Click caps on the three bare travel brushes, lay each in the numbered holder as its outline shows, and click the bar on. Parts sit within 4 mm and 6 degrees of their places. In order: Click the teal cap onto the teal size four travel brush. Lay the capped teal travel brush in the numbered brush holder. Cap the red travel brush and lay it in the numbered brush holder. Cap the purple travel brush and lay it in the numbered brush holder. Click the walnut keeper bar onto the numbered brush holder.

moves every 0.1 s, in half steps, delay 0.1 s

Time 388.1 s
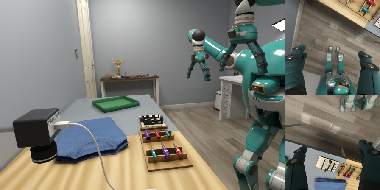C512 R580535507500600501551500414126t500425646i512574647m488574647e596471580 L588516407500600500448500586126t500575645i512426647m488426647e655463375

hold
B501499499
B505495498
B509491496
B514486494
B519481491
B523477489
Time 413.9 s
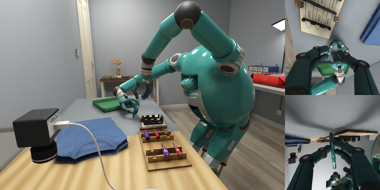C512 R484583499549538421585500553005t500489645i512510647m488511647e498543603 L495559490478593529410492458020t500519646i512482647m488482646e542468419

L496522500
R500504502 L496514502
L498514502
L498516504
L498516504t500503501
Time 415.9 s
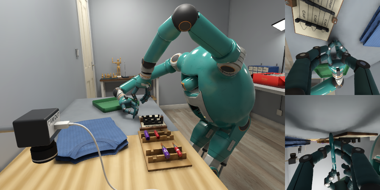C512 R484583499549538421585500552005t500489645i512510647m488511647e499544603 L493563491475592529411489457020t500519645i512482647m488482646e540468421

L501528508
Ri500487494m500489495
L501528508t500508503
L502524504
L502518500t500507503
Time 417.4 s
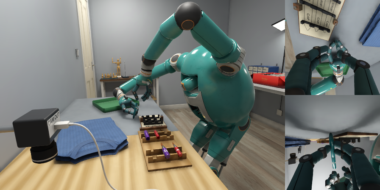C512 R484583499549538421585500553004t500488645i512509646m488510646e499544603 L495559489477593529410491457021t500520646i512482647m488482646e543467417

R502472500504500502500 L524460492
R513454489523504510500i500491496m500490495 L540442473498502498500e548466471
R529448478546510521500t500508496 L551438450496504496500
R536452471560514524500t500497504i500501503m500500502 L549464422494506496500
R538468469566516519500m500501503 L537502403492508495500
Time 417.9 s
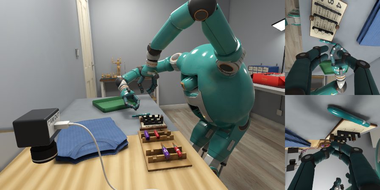C512 R489573496538565434588496547000t500496642i512504644m488504644e493524603 L506546479479594527409492460021t500520646i512482647m488482646e556462406

R536472465569518517500t500498503 L531522392489510493500
R538474463575522515500t500502499i500497499m500498499 L530526386487510491500e560528438
R536482465573522511500t500505498i500495498m500496498 L531524392489510491500e559524450
R519492481542514505500t500502499i500497499m500498499 L518514439494506494500e534514472
L505504482
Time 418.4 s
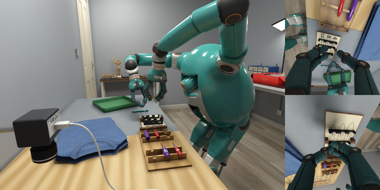C512 R497568488521595478595485526000t500496644i512504646m488504646e483505575 L514552452488597522405495468021t500520646i512482647m488482646e571469391

hold
Ri500498499
hold
R500500498500500500500
L500500500
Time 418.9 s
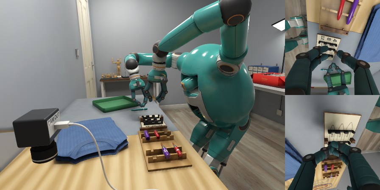C512 R497568489522595479595484525000t500495644i512504646m488504646e483505575 L513552452488597521405495468021t500520646i512482647m488482646e570469392

hold
hold
hold
hold
hold
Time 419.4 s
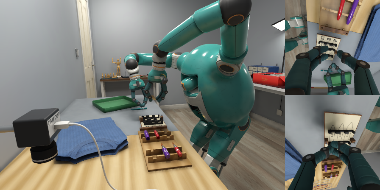C512 R497568489522595478595484525000t500495644i512504646m488504646e483505575 L513552452488597521405495468021t500520646i512482647m488482646e570469391

hold
hold
hold
hold
hold
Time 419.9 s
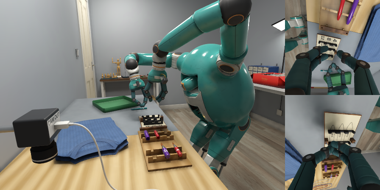C512 R497568489522595478595484525000t500495644i512504646m488504646e483505575 L513552452488597521405495468021t500520646i512482647m488482646e570469391

hold
Rt500496503i500504502m500504502
Rt500481507i500520506m500517506
Rt500453507i500543506m500544506
Rt500441501i500557501m500553502
Rt500451497i500546498m500549497
Rt500470494i500528496m500528496
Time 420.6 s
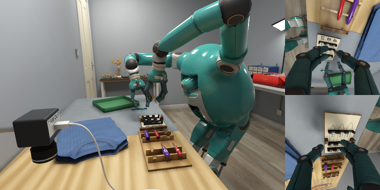C512 R497569489522595478595484525082t500448652i512548653m488547653e483505575 L513552452488597521405495468021t500520646i512482647m488482646e570469391

Rt500485495i500519495m500520495
Rt500492496m500511496
R500500502t500498498i500506497m500506497 Lm500499500
R495502520502484502500t500508499i500493498m500493498 L506506477498502498500
R489506547504464506500t500512500i500490499m500489499 L514512447496504496500
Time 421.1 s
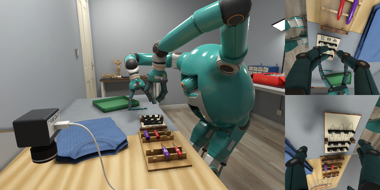C512 R496569489522595479595484527126t500426646i512572647m488572647e483505576 L514552452488597520405495469021t500520646i512482647m488482646e571469391

R485508571507444512500t500513500i500490500m500489500 L522518414492508497500
R480510590507428516500t500510500i500489500m500489500 L530524390488510495500
R477512600507420516500i500488500m500488500 L536528377487510493500e566528467
R477512604505418516500t500505500i500489500m500488500 L535530375487510493500e566530471
R477512606501418518500t500505500i500489500m500489500 L535528373485512493500e560540474
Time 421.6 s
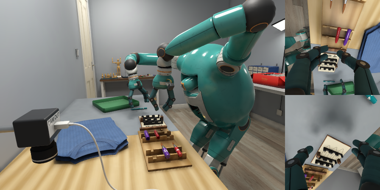C512 R492571512517598497564491577094t500443646i512554647m488554647e486504590 L521558425494599513403497477021t500520646i512482647m488481647e588477381

R479512606499418518500t500506500i500489496m500488495 L537530373485510493500
R479516604497418516500t500507500i500489493m500488491 L534536383486510495500
R479522602495418516500t500508499i500488487m500487485e555484594 L529548396488510495500
R483530577495438512500t500509497i500488487m500489488 L519556430490506497500
R491538543496466506500t500509493i500489490m500490492 L508556467494502498500
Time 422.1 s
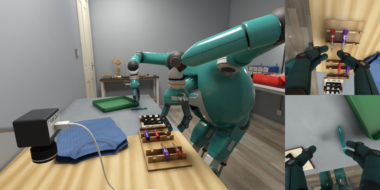C512 R486576541501600501495499600066t500452646i512536638m488534636e499501613 L530569393500600502401500486021t500520646i512482647m488481647e599485377

R495532518498486502500t500509490i500490495m500490497 L501542490
Rt500511487i500491498m500489499
Rt500511490i500495500m500495500
Rt500509493i500495500m500495500
Rt500507497i500495500
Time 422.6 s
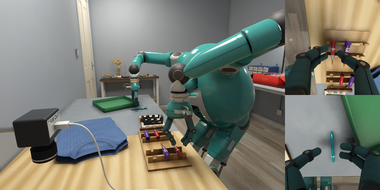C512 R485581545500600500484500599037t500468631i512523631m488522631e500502615 L531576391500600500401500487021t500520646i512482647m488481647e597486377

Rt500506499i500496500
Rt500505500
R498500500i500500499
Rt500505499i500498499m500497499 L498500500
Rt500504500i500499500m500499500
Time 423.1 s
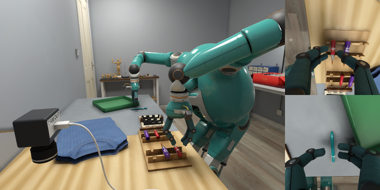C512 R485581544500600500485500599026t500476629i512519630m488519631e500502615 L531575391500600500401500487021t500520646i512482647m488481647e597486377

Rt500503499i500497500m500497499
Rt500500501i500500501m500501501
R502506500t500501500m500501500
R504524500500498500500
R504540500t500501500i500501500m500501500
